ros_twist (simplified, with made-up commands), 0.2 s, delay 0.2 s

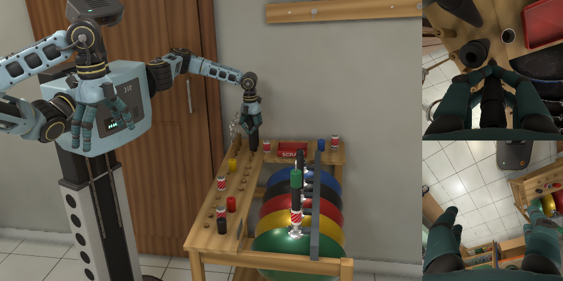R 369 -270 494, 0 0 -100, 0 100 0, 112, tips 19 -66 131, 19 66 131, -19 66 131, -19 -66 131. L 207 627 127, 0 0 -100, 100 3 0, 0, tips 19 5 131, 19 -7 132, -19 -7 129, -19 7 129. Base. Camera 1104 -832 847, -56 72 -40, 81 58 -8

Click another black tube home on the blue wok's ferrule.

right_twist: {linear: {x: 0.000, y: 0.000, z: 0.000}, angular: {x: 0.00, y: 0.00, z: 0.00}}
right_gripper: {position: 0.112}
right_thumb: {thumb_x: 0.000, thumb_y: 0.000, thumb_z: 0.000}
right_index: {index_x: 0.000, index_y: 0.000, index_z: 0.000}
right_middle: {middle_x: 0.000, middle_y: 0.000, middle_z: 0.000}
right_ring: {ring_x: 0.000, ring_y: 0.000, ring_z: 0.000}
left_twist: {linear: {x: 0.222, y: -0.050, z: 0.062}, angular: {x: 0.00, y: 0.00, z: 0.00}}
left_gripper: {position: 0.000}
left_thumb: {thumb_x: 0.002, thumb_y: -0.009, thumb_z: -0.004}
left_index: {index_x: 0.000, index_y: 0.018, index_z: -0.006}
left_middle: {middle_x: 0.000, middle_y: 0.015, middle_z: -0.008}
left_ring: {ring_x: 0.000, ring_y: -0.015, ring_z: -0.008}
cmd_vel: {linear: {x: 0.000, y: 0.000}, angular: {z: 0.00}}
